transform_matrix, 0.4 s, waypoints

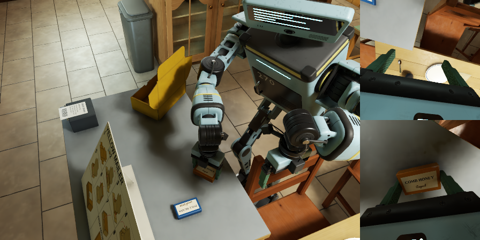R 589 85 17, -1 0 -100, -33 95 0, 84. L 535 327 216, 1 0 -100, -97 25 -1, 110. Base. Camera 1053 516 946, -43 -54 -72, -78 63 -1
right matrix: -0.945 -0.327 -0.009 0.589 -0.327 0.945 -0.003 0.085 0.009 0.000 -1.000 0.017; gripper: 0.084
left matrix: -0.254 -0.967 0.007 0.535 -0.967 0.254 0.000 0.327 -0.002 -0.007 -1.000 0.216; gripper: 0.110
base: 0.000 0.000 0.000

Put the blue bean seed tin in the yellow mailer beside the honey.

right matrix: -0.938 -0.348 -0.009 0.586 -0.348 0.938 -0.003 0.085 0.009 0.001 -1.000 0.048; gripper: 0.081
